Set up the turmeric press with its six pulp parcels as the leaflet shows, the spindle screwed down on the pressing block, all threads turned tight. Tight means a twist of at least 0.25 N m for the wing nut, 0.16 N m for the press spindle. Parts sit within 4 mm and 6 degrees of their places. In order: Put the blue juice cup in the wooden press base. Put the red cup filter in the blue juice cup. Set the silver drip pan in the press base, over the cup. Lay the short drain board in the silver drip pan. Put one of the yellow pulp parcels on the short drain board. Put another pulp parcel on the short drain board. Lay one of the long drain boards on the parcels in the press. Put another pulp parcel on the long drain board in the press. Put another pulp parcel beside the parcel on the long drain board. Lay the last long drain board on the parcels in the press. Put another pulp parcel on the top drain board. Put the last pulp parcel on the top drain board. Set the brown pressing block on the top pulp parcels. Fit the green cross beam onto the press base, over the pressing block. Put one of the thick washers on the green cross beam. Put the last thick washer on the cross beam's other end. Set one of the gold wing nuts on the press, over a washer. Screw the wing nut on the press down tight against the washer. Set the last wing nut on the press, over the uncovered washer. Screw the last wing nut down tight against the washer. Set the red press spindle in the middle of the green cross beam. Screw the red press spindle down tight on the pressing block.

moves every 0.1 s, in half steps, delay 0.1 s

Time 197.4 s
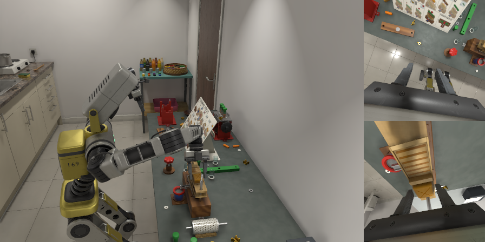C525 R524687497507588453599500516057e495615459 L448643598528596509531500405057e392629639

R500460500
R498460499502490501500
R497472497504480501500
R497482495506472502500
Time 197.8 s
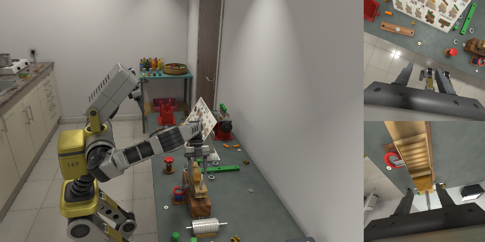C525 R524680497509588454598500521057e493612456 L448643598528596509531500405057e392629639

R496488494506466502500
R494492494506464502500
R493490496506464502500
R493490496505464504500e487490468
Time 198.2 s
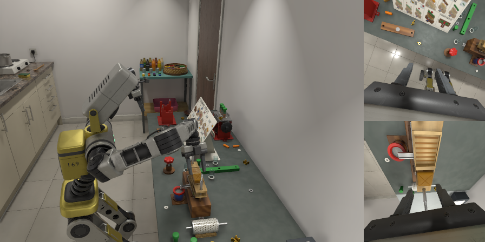C525 R523677496519590462589500545057e491610449 L448643598528596509531500405057e392629639

R493492496503464503500
R493492496503464503500
R493490496505464504500
R493492496505464504500
